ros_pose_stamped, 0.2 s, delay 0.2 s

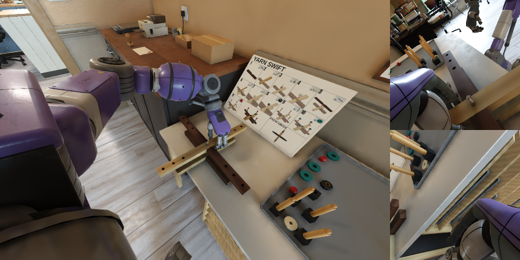R 172 -53 17, 23 96 -15, 70 -27 -66, 5, tips 15 37 124, 21 56 125, 4 56 125, -13 57 121. L 472 247 62, -5 2 -100, 22 98 0, 28, tips 15 -24 125, 24 -67 126, 6 -67 126, -10 -43 55. Base. Head 45 47. Camera 170 56 506, 48 48 -73, 71 -71 0
right_pose: {position: {x: 0.1718, y: -0.0530, z: 0.0168}, orientation: {x: -0.723, y: -0.226, z: -0.333, w: 0.561}}
right_gripper: {position: 0.0045}
right_thumb: {thumb_x: 0.0147, thumb_y: 0.0368, thumb_z: 0.1243}
right_index: {index_x: 0.0213, index_y: 0.0564, index_z: 0.1254}
right_middle: {middle_x: 0.0041, middle_y: 0.0562, middle_z: 0.1248}
right_ring: {ring_x: -0.0128, ring_y: 0.0569, ring_z: 0.1213}
left_pose: {position: {x: 0.4723, y: 0.2470, z: 0.0621}, orientation: {x: -0.111, y: -0.993, z: -0.005, w: 0.026}}
left_gripper: {position: 0.0279}
left_thumb: {thumb_x: 0.0150, thumb_y: -0.0243, thumb_z: 0.1245}
left_index: {index_x: 0.0235, index_y: -0.0672, index_z: 0.1258}
left_middle: {middle_x: 0.0063, middle_y: -0.0670, middle_z: 0.1258}
left_ring: {ring_x: -0.0099, ring_y: -0.0429, ring_z: 0.0555}
base: {forward: 0.0000, left: 0.0000, turn_left: 0.000}
head: {pan: 0.787, tilt: 0.819}

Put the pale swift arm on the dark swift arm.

right_pose: {position: {x: 0.1720, y: -0.0531, z: 0.0165}, orientation: {x: -0.723, y: -0.226, z: -0.333, w: 0.561}}
right_thumb: {thumb_x: 0.0146, thumb_y: 0.0368, thumb_z: 0.1243}
right_index: {index_x: 0.0213, index_y: 0.0566, index_z: 0.1254}
right_middle: {middle_x: 0.0033, middle_y: 0.0563, middle_z: 0.1254}
right_ring: {ring_x: -0.0128, ring_y: 0.0568, ring_z: 0.1213}
left_pose: {position: {x: 0.4723, y: 0.2473, z: 0.0660}, orientation: {x: -0.111, y: -0.993, z: -0.006, w: 0.027}}
left_gripper: {position: 0.0399}
left_thumb: {thumb_x: 0.0149, thumb_y: -0.0191, thumb_z: 0.1243}
left_index: {index_x: 0.0235, index_y: -0.0742, index_z: 0.1258}
left_middle: {middle_x: 0.0062, middle_y: -0.0742, middle_z: 0.1257}
left_ring: {ring_x: -0.0099, ring_y: -0.0419, ring_z: 0.0605}
base: {forward: -0.0001, left: -0.0001, turn_left: 0.000}
